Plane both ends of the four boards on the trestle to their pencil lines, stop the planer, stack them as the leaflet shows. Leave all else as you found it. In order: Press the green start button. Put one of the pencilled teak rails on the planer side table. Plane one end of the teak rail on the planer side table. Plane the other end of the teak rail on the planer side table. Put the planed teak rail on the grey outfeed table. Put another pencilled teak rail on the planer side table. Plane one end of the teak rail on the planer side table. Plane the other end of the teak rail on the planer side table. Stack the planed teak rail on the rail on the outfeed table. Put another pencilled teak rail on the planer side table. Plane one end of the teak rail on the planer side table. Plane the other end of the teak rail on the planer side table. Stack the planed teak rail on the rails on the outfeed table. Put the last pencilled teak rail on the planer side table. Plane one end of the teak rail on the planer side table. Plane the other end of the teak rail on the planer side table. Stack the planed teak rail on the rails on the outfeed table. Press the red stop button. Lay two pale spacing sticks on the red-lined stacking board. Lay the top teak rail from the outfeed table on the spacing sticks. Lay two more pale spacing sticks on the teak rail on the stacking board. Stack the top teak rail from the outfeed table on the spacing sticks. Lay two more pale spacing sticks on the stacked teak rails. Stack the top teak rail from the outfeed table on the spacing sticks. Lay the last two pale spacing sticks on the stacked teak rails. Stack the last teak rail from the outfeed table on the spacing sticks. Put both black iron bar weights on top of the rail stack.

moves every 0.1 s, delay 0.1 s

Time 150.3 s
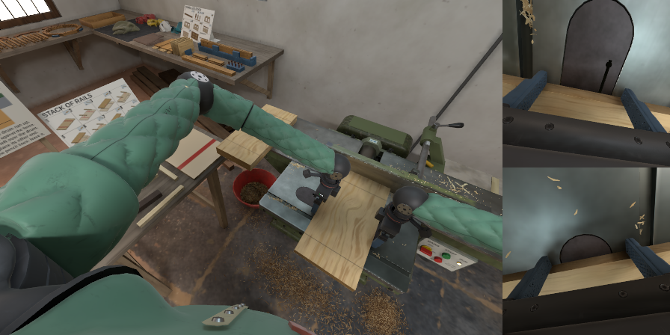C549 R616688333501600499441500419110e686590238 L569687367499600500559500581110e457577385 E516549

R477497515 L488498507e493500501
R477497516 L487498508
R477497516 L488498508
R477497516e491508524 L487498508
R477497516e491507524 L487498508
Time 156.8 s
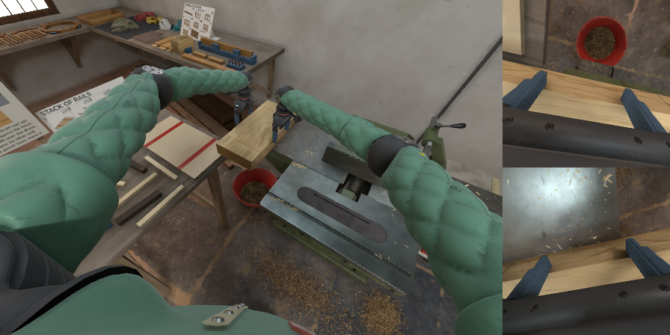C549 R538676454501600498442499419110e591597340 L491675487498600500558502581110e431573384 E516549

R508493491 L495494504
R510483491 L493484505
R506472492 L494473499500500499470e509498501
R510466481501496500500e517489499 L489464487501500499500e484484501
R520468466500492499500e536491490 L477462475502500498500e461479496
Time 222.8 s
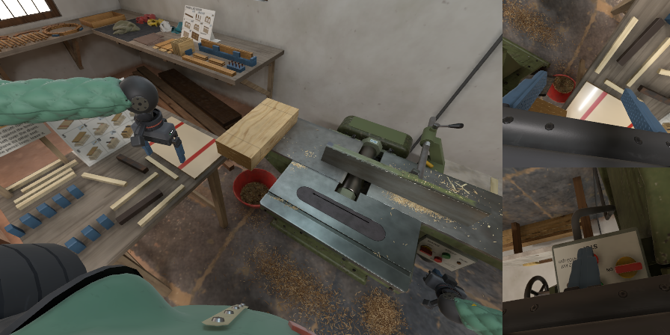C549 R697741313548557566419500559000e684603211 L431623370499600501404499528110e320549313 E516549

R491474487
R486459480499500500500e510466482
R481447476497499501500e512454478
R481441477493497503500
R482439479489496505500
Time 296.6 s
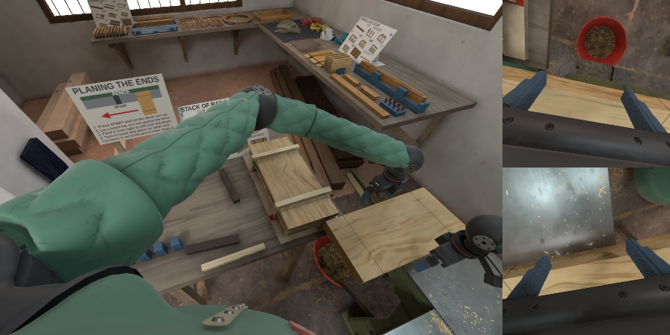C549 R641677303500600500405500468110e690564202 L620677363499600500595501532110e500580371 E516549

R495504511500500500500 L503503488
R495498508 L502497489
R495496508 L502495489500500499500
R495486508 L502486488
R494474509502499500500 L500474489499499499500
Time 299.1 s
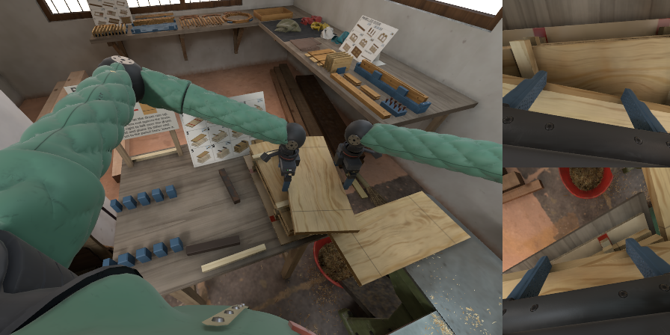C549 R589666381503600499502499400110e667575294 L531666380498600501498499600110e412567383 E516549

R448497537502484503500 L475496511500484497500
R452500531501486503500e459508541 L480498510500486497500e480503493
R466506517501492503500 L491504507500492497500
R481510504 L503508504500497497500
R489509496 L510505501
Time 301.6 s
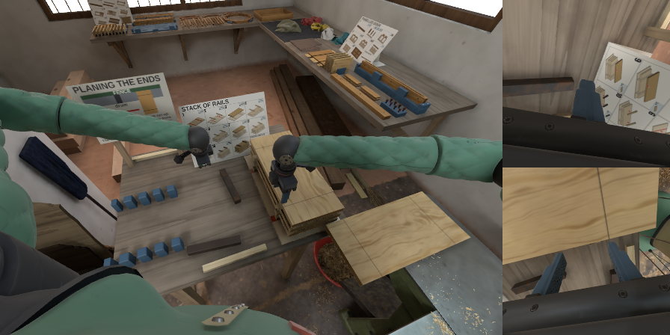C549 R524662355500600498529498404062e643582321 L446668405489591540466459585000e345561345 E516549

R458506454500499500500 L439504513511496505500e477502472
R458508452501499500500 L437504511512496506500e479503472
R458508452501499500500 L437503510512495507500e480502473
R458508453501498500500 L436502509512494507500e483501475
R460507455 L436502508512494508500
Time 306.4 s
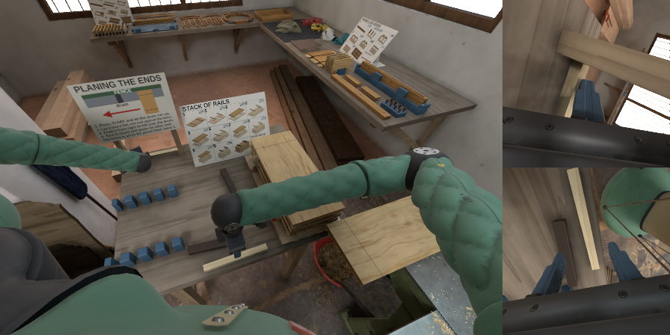C549 R487669315500600500532500405062e610602334 L356695442453551572472414543000e336572332 E516549

L510499502
L510499502
L509499502
L507499501
L505499500
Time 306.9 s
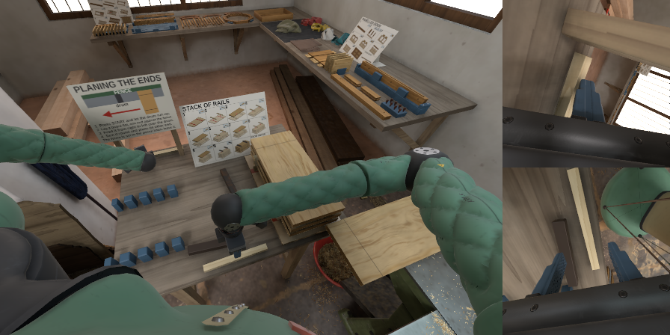C549 R487669315500600500532500405062e610602334 L361695444453551572472414543000e338573334 E516549

hold
hold
hold
L500493499500500500500
L499488496
L493479482
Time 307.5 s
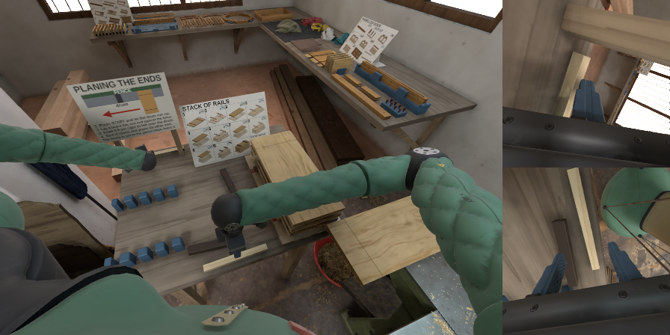C549 R487669315500600500532500405062e610602334 L361694444453551572472414543000e338572334 E516549

L488471466
L496465455
L509462453
L513467460
L510478474
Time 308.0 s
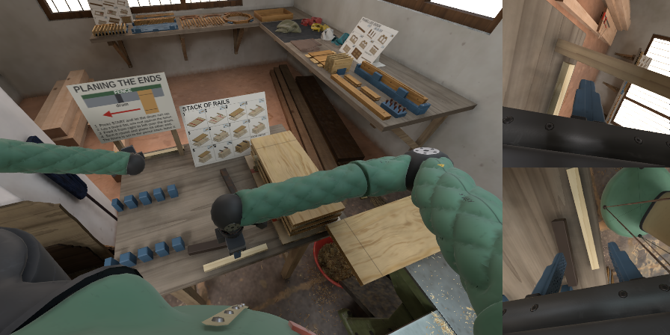C549 R487669315500600500532500405062e611602335 L361678424453551572472414543000e325565316 E516549

L506489487
hold
hold
hold
hold
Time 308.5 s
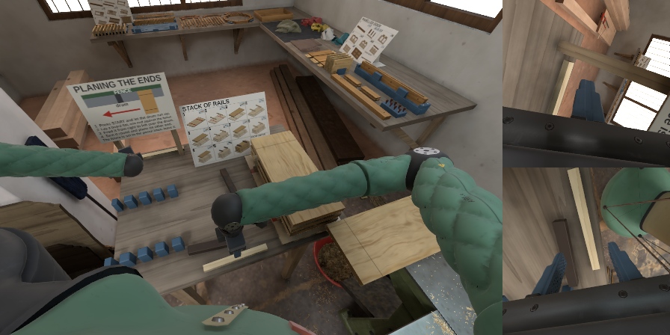C549 R487669315500600500532500405062e611602334 L363674420453551572472414543000e322563310 E516549

hold
L501497498
L501497498
hold
hold
R501511499500500500480 L501505508500500499500
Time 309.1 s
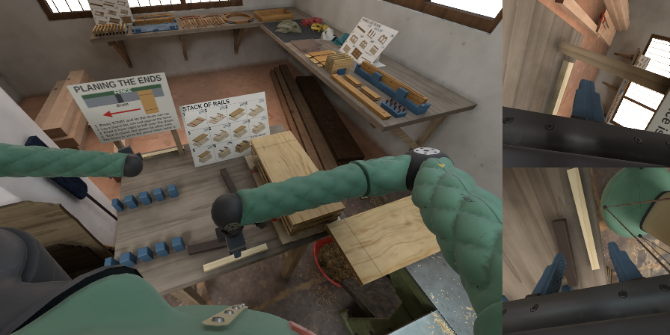C549 R487669315500600500532500405062e611602334 L363674419453551572472414543000e322563310 E516549

R501526498 L502512519e515507528
R502544498 L504522534499500499500e523510541
R502555499500500500500 L504528545498500499500e531515550
R502555498 L504531550498500499500
R500542499 L501527547
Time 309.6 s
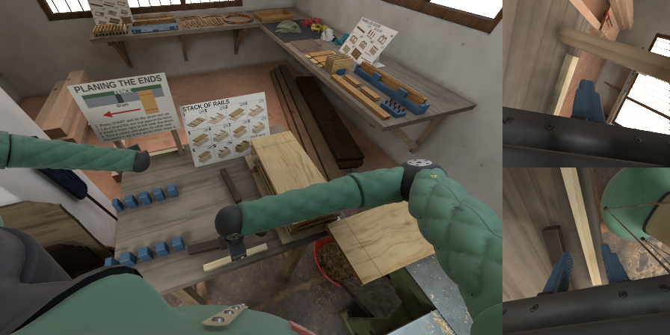C549 R487684315500600500532500405042e610611331 L364682431454553571471415544000e330567325 E516549

R500526498 L497518538499500499500
R500511498501500500460 L494508529
R501503497501500500460 L493505523e519509521
R501500498500500500463 L495507516e519509521
L499508507e515510515
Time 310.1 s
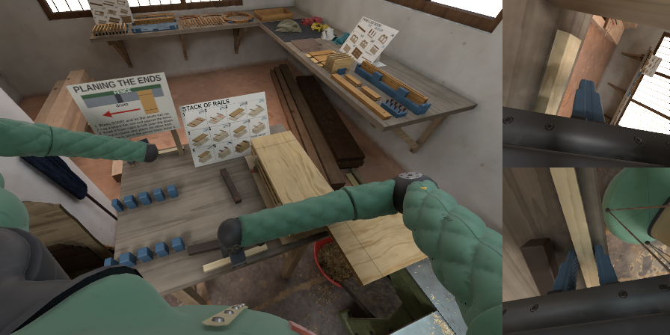C549 R487701314500600500533500405021e609617327 L362694454454555570470416546000e341573338 E516549

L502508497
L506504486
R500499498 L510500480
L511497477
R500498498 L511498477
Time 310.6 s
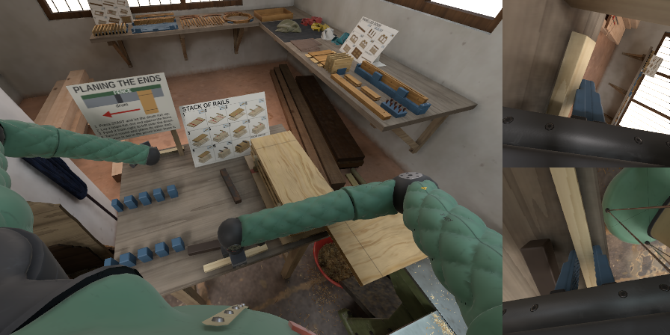C549 R487701314500600500532500405021e609617327 L363698451454555570470416546000e342575339 E516549

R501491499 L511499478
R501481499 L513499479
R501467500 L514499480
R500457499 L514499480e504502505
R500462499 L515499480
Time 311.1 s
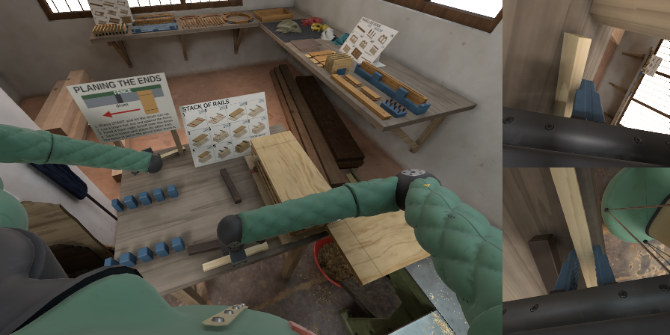C549 R487696314500600500533500405022e610614328 L369698441454555570470416546000e339575335 E516549

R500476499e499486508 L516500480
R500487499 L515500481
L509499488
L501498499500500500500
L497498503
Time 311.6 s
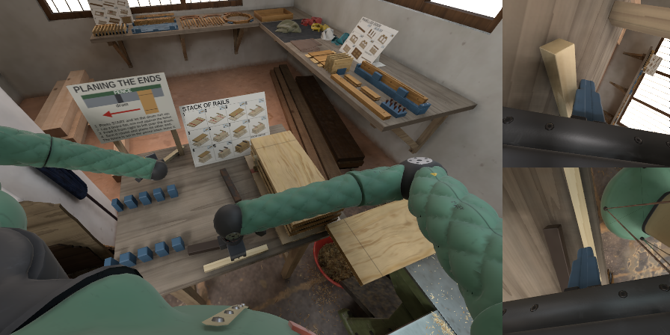C549 R487681314500600500533500405000e610608332 L377698431454555570470416545000e338574335 E516549

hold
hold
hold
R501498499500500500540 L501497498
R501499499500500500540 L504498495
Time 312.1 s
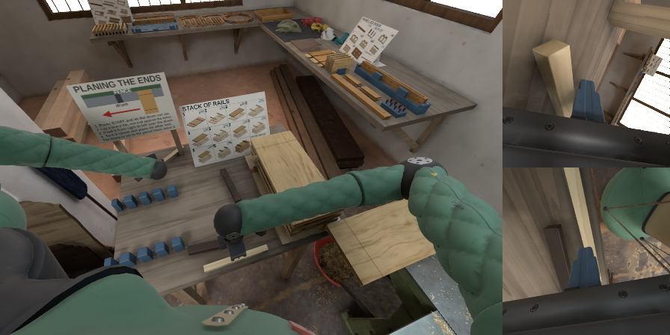C549 R487681314500600500533500405000e610608331 L376698432454555570469416545000e338574334 E516549

R501499499500500500540 L507498491
R500499499500500500523 L509498489
R500501499 L509497490500500501500
R502512498501501500500 L505491496
R503525497501502501500 L500483502
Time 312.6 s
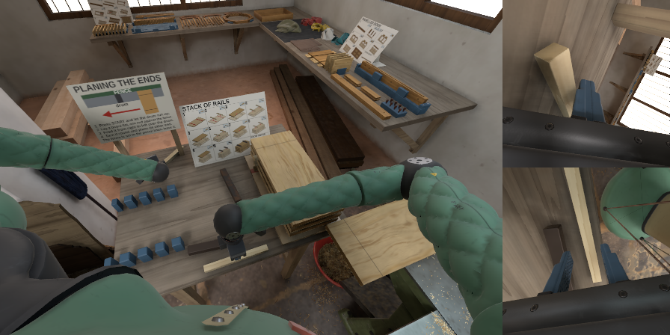C549 R487682314500600499533499405042e610608332 L379697428454554570470416545000e338574334 E516549

R503537497 L499479504
R502541498 L499479503
R501530499 L495478498e494491494
R500513499500500500460 L492476491500500499540e491488490
R500504498500500500460 L488467481498498497540
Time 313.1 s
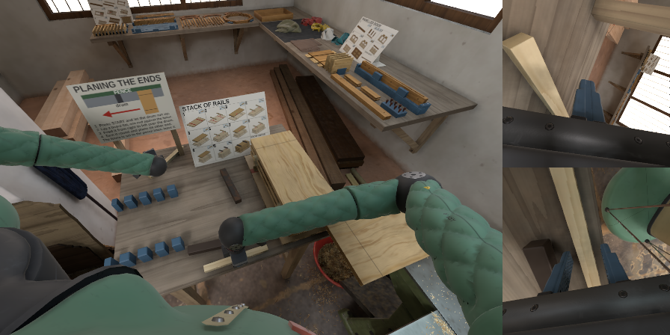C549 R488698314500600500531500405042e610617327 L379689430454554570470416546000e334570330 E516549

R501501498501500500460 L487460473495496494540
R501499498501500500466 L495468469489492488540
L506482470484489482539
R501499500 L514491473482487479500
L516495474481487479500
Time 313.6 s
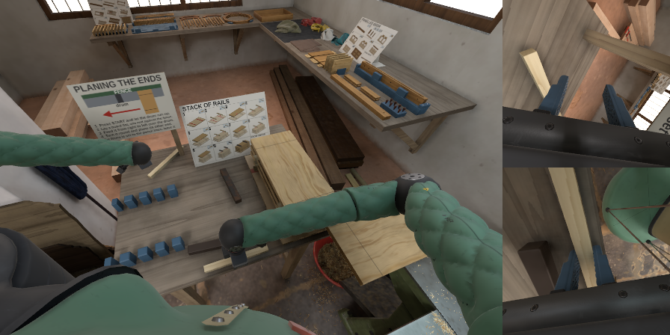C549 R488700314500600501531501405021e611618327 L375674418457568559455427552052e324561314 E516549

L516495474480487479500
R500497499 L517494472480487478500
R500490498 L517493472481487479500
R501481498 L516492474482487480500
R501467499e501483509 L513493480486490484500
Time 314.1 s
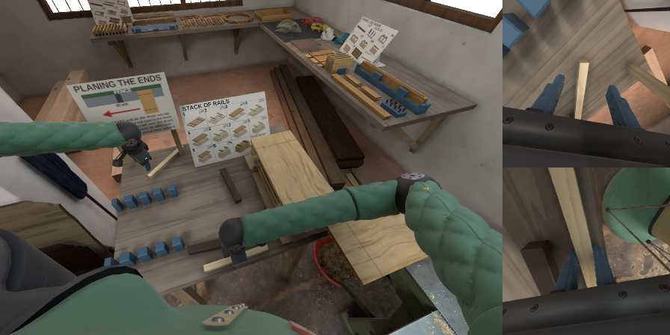C549 R488699314500600501531501405021e610617327 L384671402483597517419477554062e320559306 E516549

R501458499e500478511 L510495487490494489500
R501463499e500482509 L506497493494497494500
R501475499e499488506
R500487499
R500495499
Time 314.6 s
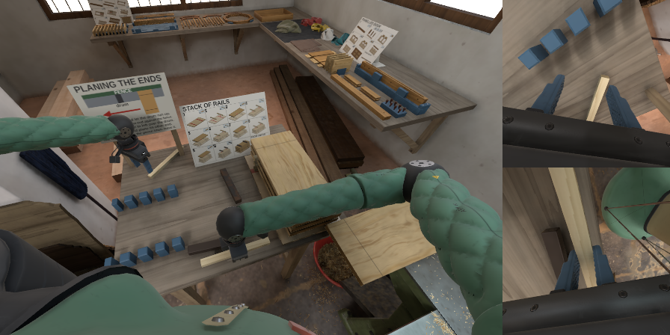C549 R488682314500600501531501405021e612609331 L388669396500600500412500547062e319558305 E516549

hold
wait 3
L501499499
hold
hold
L500498499
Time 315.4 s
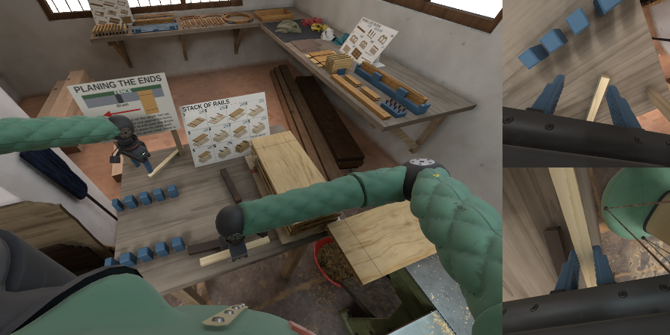C549 R488682314500600501531501405021e611608331 L388670396500600500412500547062e319558305 E516549

hold
L501499500501500499480
L502501503506500497500
L502504508512500494500
L502507514519500490500
L502511519524500488500
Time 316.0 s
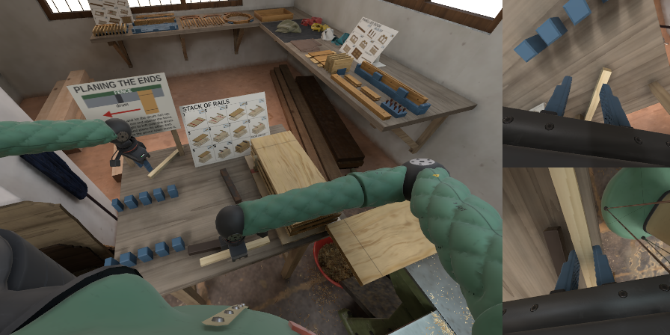C549 R488682314500600500531501405021e611608331 L388671399506599512412500547042e318558302 E516549

L503519523527501487500
L503527526525501487500
L501536532515501492500
L500542539506500497500e523516552
L500540543502500499500e528516557
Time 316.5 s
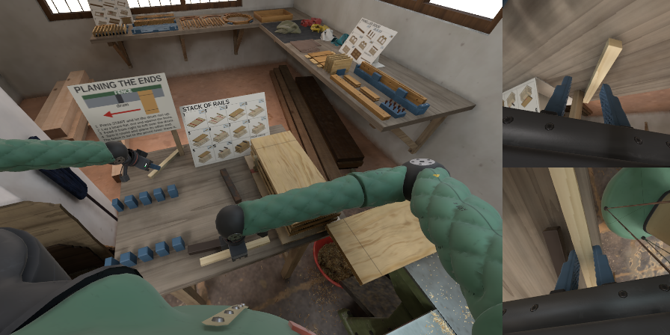C549 R488681315500600501531501405021e612608332 L389684413524586546412500548042e319561304 E516549

L500531542e529515553
L501519525
L502508509500500500460
R500498497500500500500 L501501500500499500460
L502498498501499501460
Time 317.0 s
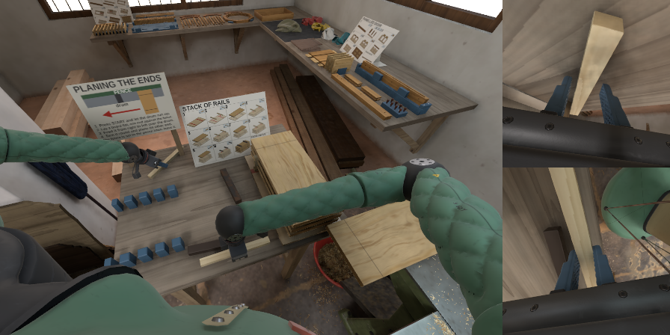C549 R488681313500600500531500405021e611608330 L389699428526585546412500548042e328566321 E516549

R501499499 L502499498500500501478
L501499499
L499495498500500500500
L496491494
L490486484
